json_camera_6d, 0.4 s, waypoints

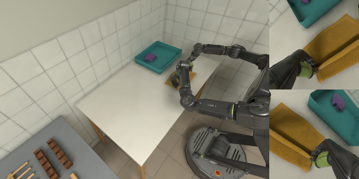R 499 -174 1298, 40 78 48, -68 -10 73, 0, tips 15 37 125, 20 52 126, 4 52 125, -13 50 122, -29 51 110. L 360 -38 1189, 40 78 48, 68 10 -73, 1, tips 14 -37 125, 21 -53 126, 4 -52 125, -13 -50 122, -28 -52 110. Base. Camera 1722, -6 -66 -75
{"right": {"position": [0.499, -0.174, 1.298], "rotation": [-0.620, 0.614, -0.488, -0.677, -0.103, 0.729], "gripper": 0.000, "thumb": [0.015, 0.037, 0.125], "index": [0.020, 0.052, 0.126], "middle": [0.004, 0.052, 0.125], "ring": [-0.013, 0.050, 0.122], "little": [-0.029, 0.051, 0.110]}, "left": {"position": [0.360, -0.038, 1.189], "rotation": [0.617, -0.616, 0.491, 0.678, 0.098, -0.729], "gripper": 0.001, "thumb": [0.014, -0.037, 0.125], "index": [0.021, -0.053, 0.126], "middle": [0.004, -0.052, 0.125], "ring": [-0.013, -0.050, 0.122], "little": [-0.028, -0.052, 0.110]}, "base": [0.000, 0.000, 0.000]}

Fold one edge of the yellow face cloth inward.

{"right": {"position": [0.488, -0.187, 1.297], "rotation": [-0.621, 0.612, -0.491, -0.691, -0.131, 0.710], "gripper": 0.032, "thumb": [0.015, 0.023, 0.124], "index": [0.021, 0.071, 0.125], "middle": [0.004, 0.070, 0.125], "ring": [-0.012, 0.068, 0.121], "little": [-0.028, 0.071, 0.109]}, "left": {"position": [0.348, -0.051, 1.188], "rotation": [0.618, -0.610, 0.497, 0.696, 0.130, -0.706], "gripper": 0.032, "thumb": [0.015, -0.023, 0.124], "index": [0.021, -0.071, 0.125], "middle": [0.004, -0.069, 0.125], "ring": [-0.012, -0.070, 0.121], "little": [-0.028, -0.072, 0.110]}, "base": [0.000, 0.000, 0.000]}
